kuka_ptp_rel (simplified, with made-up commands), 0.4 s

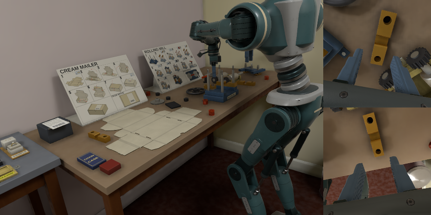R joints 99 63 -105 122 -90 81 -133, 379 -250 162, 0 1 -100, 20 -98 -1, 41. L joints 88 -7 -109 57 -80 74 -72, 503 -72 91, -1 1 -100, 71 -70 -1, 46. Torso joints 420. Base. Camera -609 1066 471, 79 -51 -34, -57 -81 -10

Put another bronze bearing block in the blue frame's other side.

R: PTP_REL {A1 -0.02, A2 0.05, A3 -0.01, A4 -0.02, A5 -0.01, A6 -0.03, A7 -0.07}
L: PTP_REL {A1 -1.70, A2 -1.30, A3 -0.53, A4 -2.23, A5 -0.61, A6 -1.00, A7 -0.48}
